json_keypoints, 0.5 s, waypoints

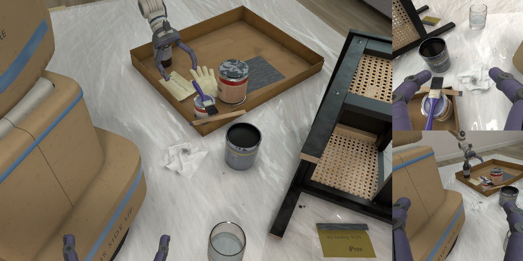R 406 -103 438, -48 85 -20, 88 45 -18, 126, tips 0 -74 146, 0 74 147. L 231 506 282, 67 -50 -56, -64 -77 -8, 81, tips 0 52 146, 0 -45 147. Camera 597 -248 942, -25 61 -75, 92 39 0
{"right": {"points": [463.1, -205.2, 461.4, 341.6, -135.3, 450.8, 469.5, -69.9, 424.2], "thumb": [0.0, -74.4, 146.1], "index": [0.0, 73.6, 146.7]}, "left": {"points": [151.1, 565.8, 348.9, 199.2, 467.7, 278.1, 263.3, 544.9, 286.3], "thumb": [0.0, 52.2, 146.5], "index": [0.0, -45.1, 147.0]}}

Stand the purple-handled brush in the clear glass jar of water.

{"right": {"points": [463.1, -205.2, 461.4, 341.7, -135.4, 451.0, 469.5, -69.8, 424.3]}, "left": {"points": [163.1, 634.5, 307.0, 198.2, 573.6, 203.6, 246.1, 623.9, 214.0], "thumb": [0.0, 37.5, 146.5], "index": [0.0, -29.8, 147.0]}}
